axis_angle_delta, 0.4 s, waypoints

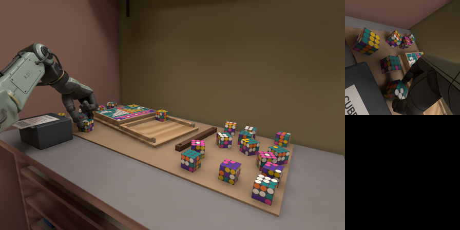R 559 112 46, 2 -34 -94, 100 6 0, 23, tips 20 27 149, 20 86 150, 8 52 89, -13 48 80. Base. Camera -70 -377 296, 93 23 -28, 25 -97 4

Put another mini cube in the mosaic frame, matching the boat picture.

position: 0.0 0.0 0.0; rotation: 0.80 -0.39 0.45 0.1; gripper: 0.5; thumb: 0.1 1.3 -0.3; index: 0.2 -1.3 -0.3; middle: 0.0 0.0 -0.4; ring: 0.0 0.0 -0.4
base: 0.0 0.0 0.0
